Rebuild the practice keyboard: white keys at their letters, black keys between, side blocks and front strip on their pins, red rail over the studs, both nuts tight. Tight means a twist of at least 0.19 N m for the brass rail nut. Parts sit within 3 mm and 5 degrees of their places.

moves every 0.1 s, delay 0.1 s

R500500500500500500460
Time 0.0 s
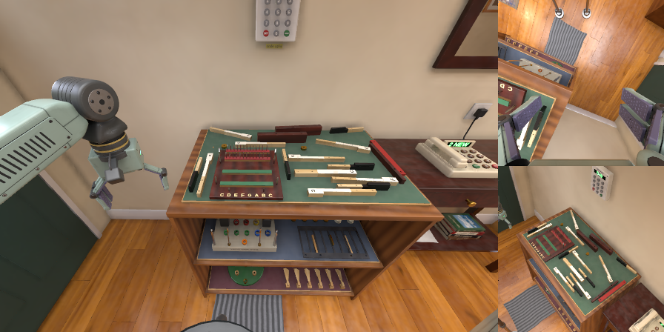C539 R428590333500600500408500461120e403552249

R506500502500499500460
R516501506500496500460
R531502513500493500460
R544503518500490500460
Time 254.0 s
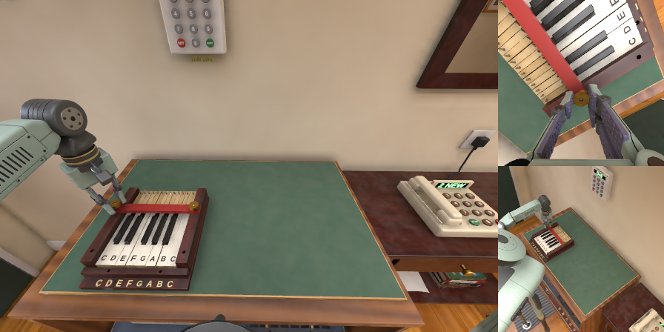C539 R405600336500600500426500433024e402557248

R500500500500550500500
R500500500500532500500
hold
hold
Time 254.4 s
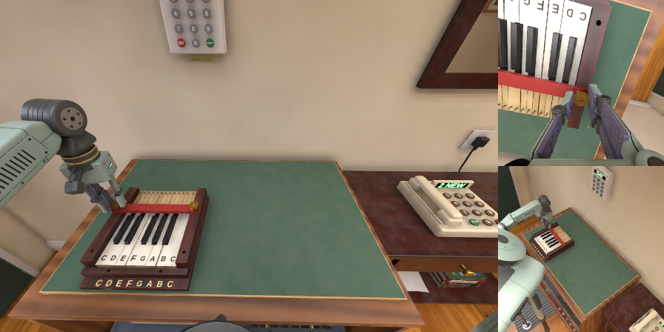C539 R405600336500600500401500485024e401560249

hold
R500500500500500500515
R500500500500500500507
hold
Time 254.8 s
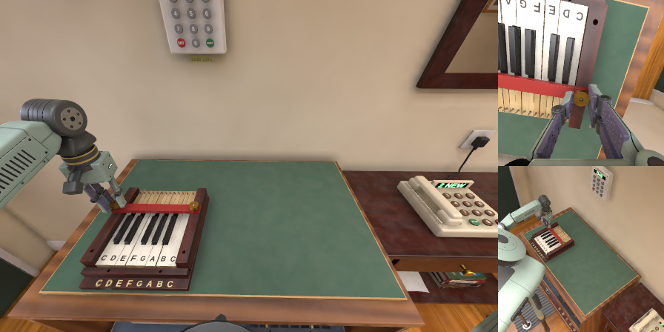C539 R405600336500600500401500485030e401560249

hold
R500500500500488500500
R500500500500466500500
R500500500500450500500
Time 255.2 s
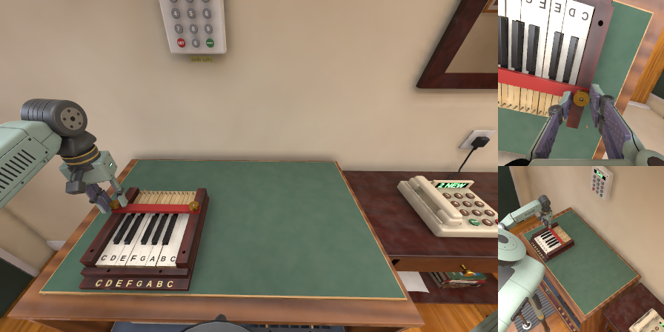C539 R405600336500600500408500462031e401559248

R500500500500447500500
R500500501500445500500e504484497
R500500501500446500500
R500500500500446500500
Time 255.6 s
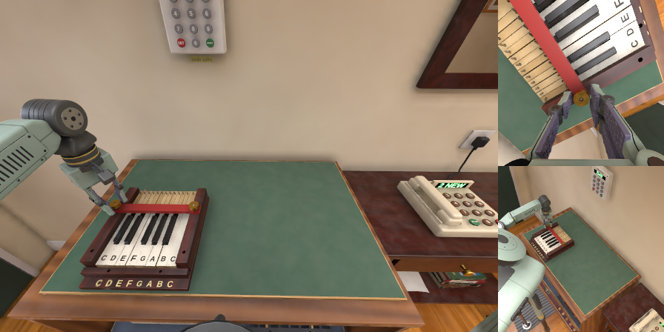C539 R405600336500600500455500411031e402555248

R500500500501446500500
R500500500501446500500
R500500500500445500500
R500500500500446500500
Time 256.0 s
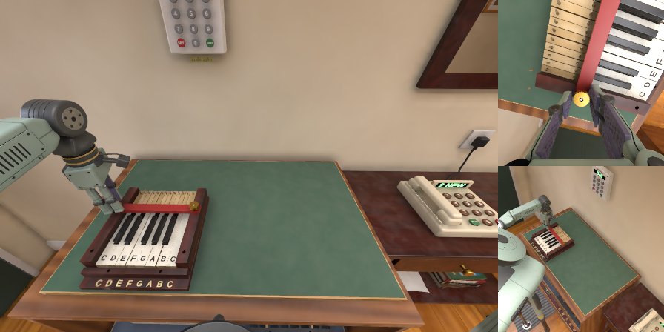C539 R405600337500600500543500410031e405547246

R499499500500445500500e501497500
R499500500500446500500
R499500500500445500500e500500500
R500500500500446500500e498505500
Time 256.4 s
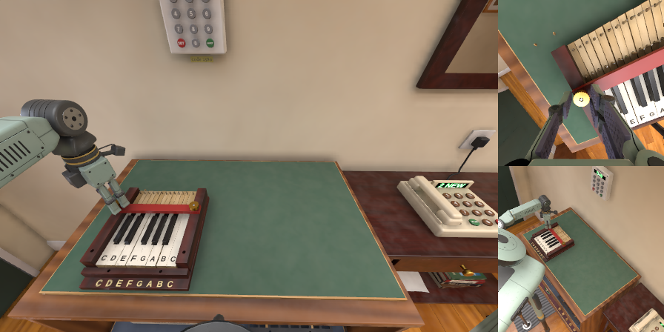C539 R405600336500600500596500472031e405546246

R500500500501446500500
R500500500500445500500e499502499
R500499499500446500500
R500500500500446500500e500500500
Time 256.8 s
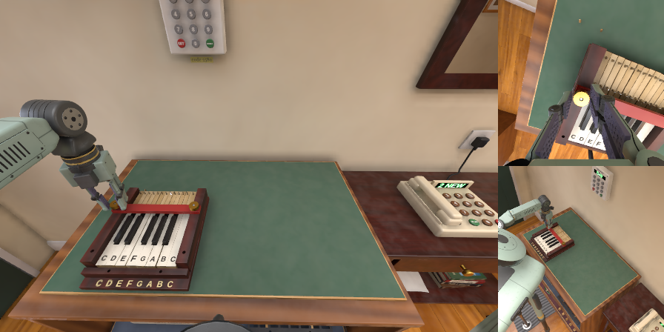C539 R405600336500600500586500551031e405546246

R500500499500446500500e499503500
R500500500500446500500
R500501500500445500500e500500499
R500500500500446500500e499503499
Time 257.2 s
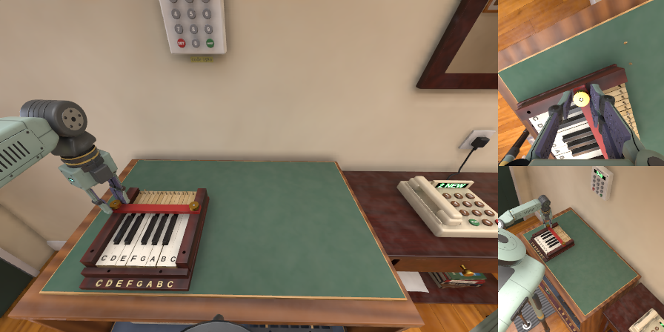C539 R405600336500600500532500595031e405546246

R500500500500445500500e499503499
R500500499500445500500e499502499
R501500500500445500500
R501500500500446500500
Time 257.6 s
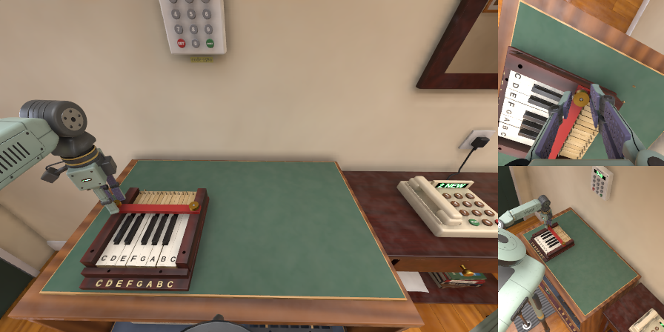C539 R405600336500600500452500588031e405547246

R501500500500446500500
R500500499500458500500
R500500500500478500500
hold
